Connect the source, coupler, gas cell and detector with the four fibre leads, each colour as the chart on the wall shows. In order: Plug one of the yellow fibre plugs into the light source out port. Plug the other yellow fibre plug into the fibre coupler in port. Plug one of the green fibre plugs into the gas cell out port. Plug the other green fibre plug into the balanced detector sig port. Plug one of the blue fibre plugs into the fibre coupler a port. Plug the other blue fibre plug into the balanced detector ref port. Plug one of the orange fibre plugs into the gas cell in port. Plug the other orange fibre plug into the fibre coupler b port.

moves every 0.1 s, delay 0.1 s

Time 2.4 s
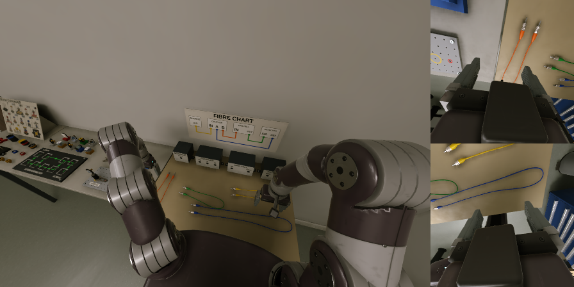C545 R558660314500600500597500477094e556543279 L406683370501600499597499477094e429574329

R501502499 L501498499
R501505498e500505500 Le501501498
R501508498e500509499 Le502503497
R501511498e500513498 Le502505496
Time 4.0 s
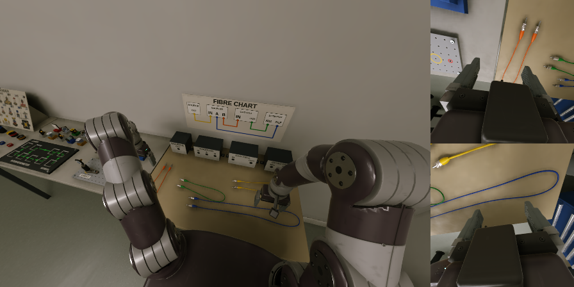C545 R558660314500600500597500477094e556543279 L406657370501600499597499477094e434560320

R501509499e500510500 L501499499e502507497
R501506499e500507501 L501500499
R501503499e500504501
hold
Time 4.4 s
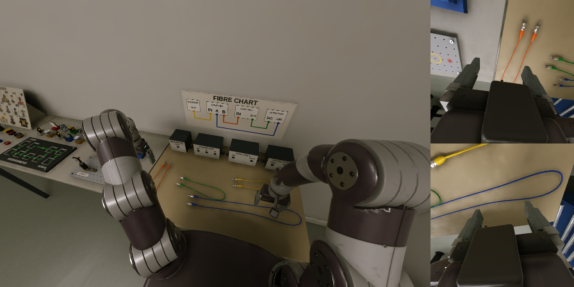C545 R558660314500600500597500477094e556543279 L406654370501600499597499477094e435559319

hold
R511497501 L512500497501496500460
R522493503 L525501495501491500460
R534489505 L538501493502486500460
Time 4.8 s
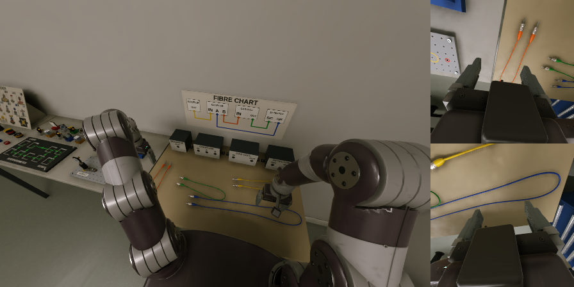C545 R563658315500600500597500477094e559542278 L411655370501600500599499483058e438558319

R542487506 L547502492502483500472
R543486505500500500500 L553503491503481499500
R539487505 L554503491503480499500
R531490504 L554503491503479499500
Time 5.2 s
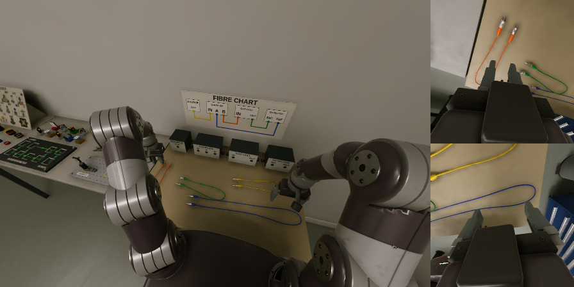C545 R579653318499600500597501477094e564542277 L431656367500600504599500510030e447552315

R523493503 L555504491502479500500
R513496501 L555504491502479500500
L555503491503480500500
L555503491503480499500
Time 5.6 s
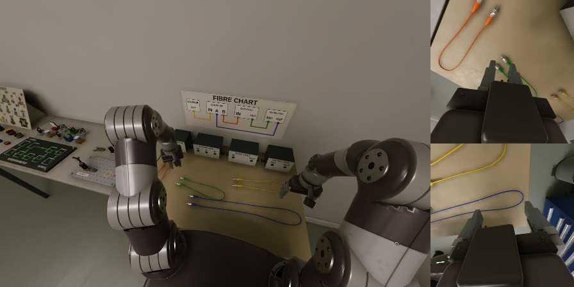C545 R585651319500600500597500477094e567542277 L454658363496600507592501540030e459549312

L555504490502479499500
L555504490502479500500
L555503490502479501500
L555503491502479500500
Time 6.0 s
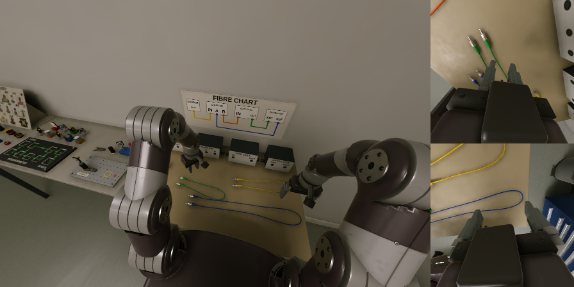C545 R585651319500600500597500477094e566542277 L477659359492599509575501566030e471549310

L555504491502479500500
L554504490502480501500
L554504490501480501500
L555504490501479501500
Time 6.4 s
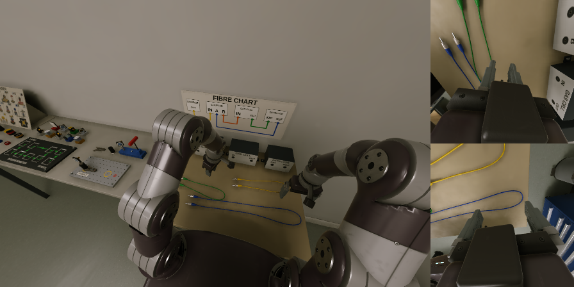C545 R585651319500600500597500477094e566542277 L500661356486599508553500585030e484553310

L555504490501479501500
L551504490501480501500
L547506491500481501500
L540508492500483501500
